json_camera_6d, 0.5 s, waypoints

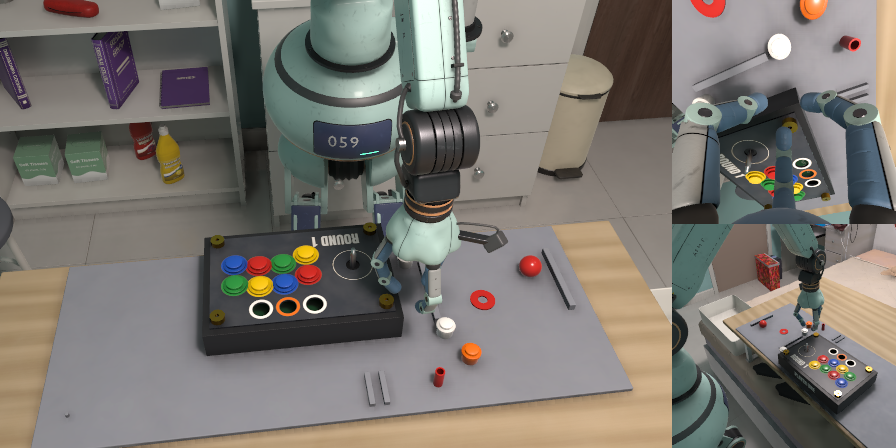R 109 89 916, -2 73 68, -70 47 -53, 38, tips 0 -27 147, 23 13 146, -23 13 146. Base. Camera 1583, 1 -71 -70
{"arm": {"position": [0.109, 0.089, 0.916], "rotation": [0.710, 0.493, -0.504, -0.704, 0.474, -0.529], "gripper": 0.038, "thumb": [0.000, -0.027, 0.147], "index": [0.023, 0.013, 0.146], "middle": [-0.023, 0.013, 0.146]}, "base": [0.000, 0.000, 0.000]}

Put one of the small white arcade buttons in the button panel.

{"arm": {"position": [0.161, 0.126, 0.940], "rotation": [0.610, 0.553, -0.567, -0.792, 0.420, -0.443], "gripper": 0.037, "thumb": [0.000, -0.027, 0.146], "index": [0.023, 0.014, 0.146], "middle": [-0.024, 0.013, 0.146]}, "base": [0.000, 0.000, 0.000]}
